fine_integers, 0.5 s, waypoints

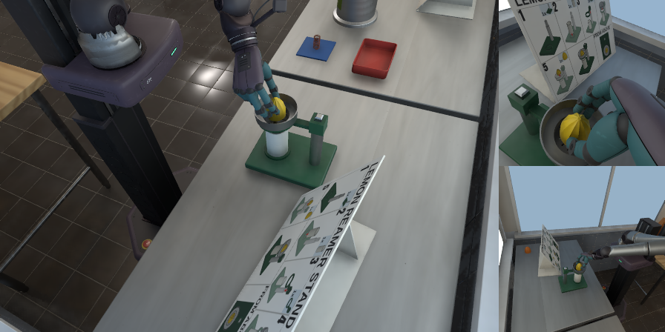R 458 14 194, 43 7 -90, 17 -99 1, 33, tips 15 21 124, 24 69 126, 6 71 125, -10 42 56, -22 42 51. Base. Camera 673 -529 760, -29 52 -81, 92 38 -9
45800,1447,19401,-30192,-2548,-6980,3341,1488,2136,12412,2419,6897,12567,575,7057,12498,-1037,4179,5602,-2185,4193,5086,0,0,0

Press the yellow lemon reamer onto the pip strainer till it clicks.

45712,1394,17285,-30195,-2534,-6974,1839,1589,4235,11912,2219,5797,12267,675,6057,12199,-1037,4279,5602,-2132,4173,5098,-2,6,0
